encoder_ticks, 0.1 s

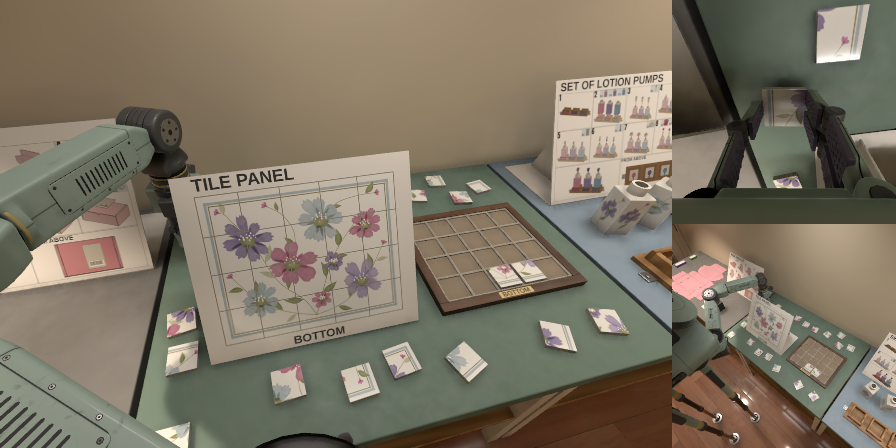R joints -62 106 93 88 74 88 -16, 760 163 42, 0 0 -100, -17 -99 0, 47. Torso joints 598. Base. Camera 237 -19 513, 72 -17 -68, -23 -97 0
1346,3251,3104,3052,2892,3049,1867,47,598,0,0,2048

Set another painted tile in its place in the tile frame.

1371,3276,3067,3074,2868,3077,1919,44,598,0,0,2048
